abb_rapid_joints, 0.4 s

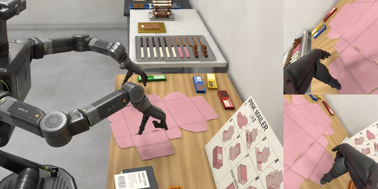R joints 92 32 -74 68 66 -70 15, 685 -203 89, -5 -12 -99, 95 31 -8, 72, tips 15 -12 123, 16 106 124, 6 44 75, -10 40 66, -22 39 60. L joints 86 41 -74 92 52 -85 54, 607 231 59, -10 9 -99, -99 -15 8, 96, tips 15 12 123, 21 -106 124, 4 -106 125, -13 -107 122, -28 -104 102. Torso joints 197. Base. Camera 609 -1194 896, 2 84 -54, 100 -3 0
T_ROB_R: MoveAbsJ [92.2,31.6,-73.6,67.5,66.3,-70.2,15.1], vmax, fine, tool0;
T_ROB_R: g_MoveTo 71.8;
T_ROB_R: Set_thumb [15.1,-12.3,123.0];
T_ROB_R: Set_index [15.5,105.5,123.8];
T_ROB_R: Set_middle [6.4,43.6,74.7];
T_ROB_R: Set_ring [-10.1,40.0,66.3];
T_ROB_R: Set_little [-21.7,39.3,59.6];
T_ROB_L: MoveAbsJ [86.5,41.3,-73.7,92.0,51.6,-84.7,54.0], vmax, fine, tool0;
T_ROB_L: g_MoveTo 96.0;
T_ROB_L: Set_thumb [15.1,12.0,123.1];
T_ROB_L: Set_index [21.1,-105.7,124.2];
T_ROB_L: Set_middle [4.0,-106.2,125.3];
T_ROB_L: Set_ring [-12.5,-106.9,121.5];
T_ROB_L: Set_little [-28.1,-104.4,102.2];
Set_torso [196.6];
Set_base [0.0,0.0,0.0];

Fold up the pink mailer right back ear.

T_ROB_R: MoveAbsJ [90.6,25.6,-73.4,54.6,67.1,-65.5,6.2], vmax, fine, tool0;
T_ROB_R: g_MoveTo 71.4;
T_ROB_R: Set_thumb [14.9,-12.0,123.1];
T_ROB_R: Set_index [15.7,105.6,124.2];
T_ROB_R: Set_middle [5.7,43.4,75.0];
T_ROB_R: Set_ring [-10.0,40.0,67.0];
T_ROB_R: Set_little [-21.5,39.4,59.6];
T_ROB_L: MoveAbsJ [86.5,41.4,-73.7,92.2,51.6,-84.8,54.1], vmax, fine, tool0;
